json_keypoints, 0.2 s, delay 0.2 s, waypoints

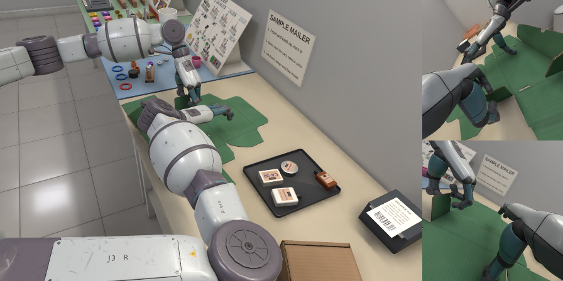R 808 -52 29, 34 5 -94, 93 -17 32, 119, tips 22 -45 130, 30 160 130, 5 160 132. L 874 107 38, 0 -1 -100, 10 100 -1, 13, tips 24 -34 133, 26 -80 135, 8 -55 93. Base. Camera 285 -591 690, 53 51 -68, 73 -68 6
{"right": {"points": [767.6, -57.5, 142.2, 743.1, -40.1, 6.9, 872.5, -63.5, 51.8], "thumb": [21.6, -44.6, 130.0], "index": [29.9, 159.8, 130.2], "middle": [5.4, 160.3, 131.9]}, "left": {"points": [873.7, 108.5, 158.4, 875.4, 123.6, 38.3, 872.3, 91.0, 38.6], "thumb": [24.2, -34.1, 132.9], "index": [26.0, -79.6, 135.0], "middle": [8.4, -54.7, 92.6]}, "base": [0.0, 0.0, 0.000]}

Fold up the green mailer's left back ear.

{"right": {"points": [764.4, -56.6, 130.0, 748.0, -39.9, -6.7, 874.3, -65.0, 45.9], "thumb": [24.4, -37.0, 135.5], "index": [29.8, 159.4, 131.0], "middle": [5.5, 159.6, 132.6]}, "left": {"points": [874.6, 109.2, 156.0, 876.5, 123.2, 35.7, 873.5, 91.2, 36.3], "thumb": [24.2, -35.5, 133.6], "index": [26.0, -80.5, 135.3], "middle": [8.4, -55.0, 92.8]}, "base": [-0.6, 0.2, 0.000]}
